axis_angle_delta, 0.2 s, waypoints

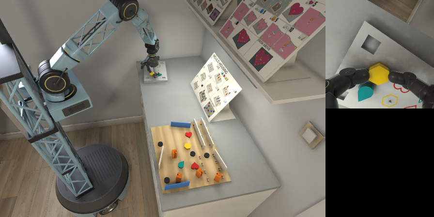R 737 151 34, 0 6 -100, 1 100 6, 33, tips 0 -31 158, 30 113 166, 0 25 160, -30 114 166. Camera 50 -967 966, 41 57 -71, 82 -57 1

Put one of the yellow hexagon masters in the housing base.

position: 0.1 0.0 -0.3; rotation: 0.69 -0.70 0.20 0.1; gripper: 1.8; thumb: 0.0 0.1 0.0; index: 0.0 0.2 -0.1; middle: 0.0 -0.2 -0.1; ring: 0.0 0.2 -0.1
